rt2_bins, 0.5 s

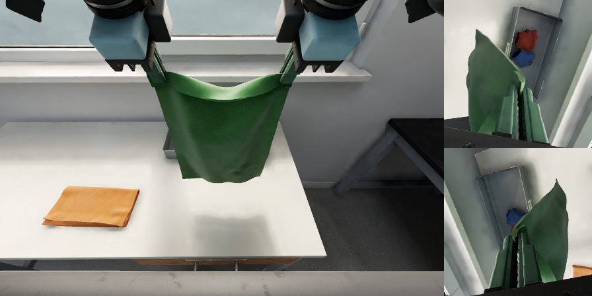R 454 -111 1241, 47 0 -88, -88 0 -47, 4. L 457 111 1240, 46 0 -89, 89 0 46, 4. Base. Head 0 48. Camera 158 1 1379, 67 0 -74, 0 -100 0

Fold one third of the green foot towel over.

0 128 128 128 128 128 128 252 128 128 128 128 128 128 255 128 128 128 128 128
